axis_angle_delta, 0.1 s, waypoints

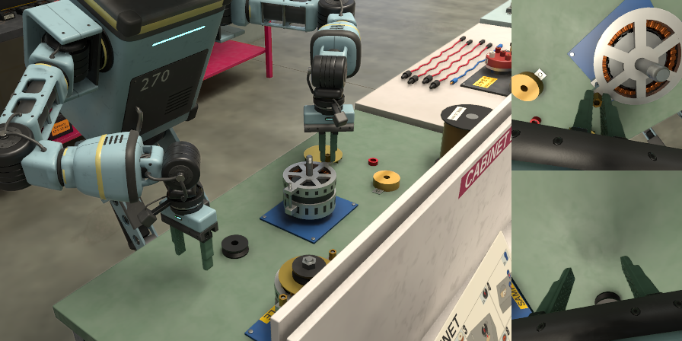R 497 -318 62, 0 0 -100, -100 -1 0, 68. L 543 84 122, 0 0 -100, -79 -62 0, 12. Base. Camera 1195 -890 784, -58 64 -51, 76 65 -5

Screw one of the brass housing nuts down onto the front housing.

right position: 0.0 -0.1 0.0; rotation: -0.30 0.37 -0.88 0.6
left position: -0.1 -0.1 0.1; gripper: 0.0
base: 0.0 0.0 0.0
